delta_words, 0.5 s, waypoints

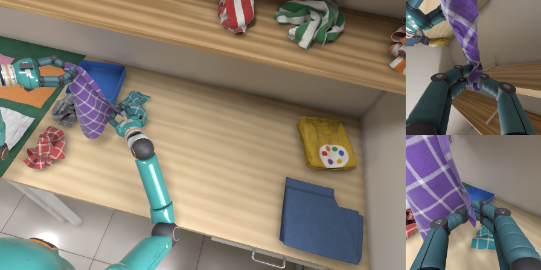R -271 860 645, -52 21 83, 83 -8 55, 0, tips 0 -7 144, 12 1 146, -12 1 145. L -364 646 628, 83 29 47, -39 -29 87, 0, tips 0 3 142, 12 -7 145, -12 -1 143. Base. Camera 1842, 5 84 53, 100 -6 0

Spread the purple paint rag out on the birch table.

R right 27 up 14 near 13 tipnear 1 ccw 3 tipright 12t500527482i500478487m500480489 L left 6 down 10 tipaway 6 cw 8 tipleft 1t500480487i500520489m500514492 B500500500
